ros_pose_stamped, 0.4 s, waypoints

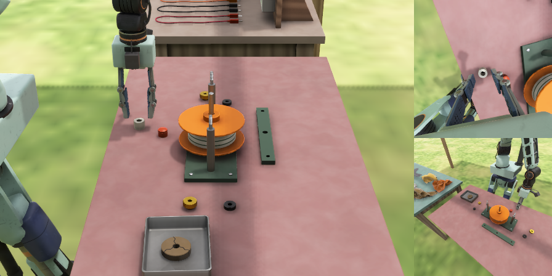R 281 341 54, 0 0 -100, 100 6 0, 48. Base. Camera 570 -1074 805, -7 86 -50, 100 8 -1
pose: {position: {x: 0.2810, y: 0.3413, z: 0.0544}, orientation: {x: 0.686, y: 0.728, z: 0.001, w: 0.002}}
gripper: {position: 0.0475}
base: {forward: 0.0000, left: 0.0000, turn_left: 0.000}

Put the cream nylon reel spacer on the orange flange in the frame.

pose: {position: {x: 0.2816, y: 0.3416, z: 0.0281}, orientation: {x: 0.686, y: 0.728, z: 0.001, w: 0.002}}
base: {forward: -0.0001, left: -0.0001, turn_left: 0.000}
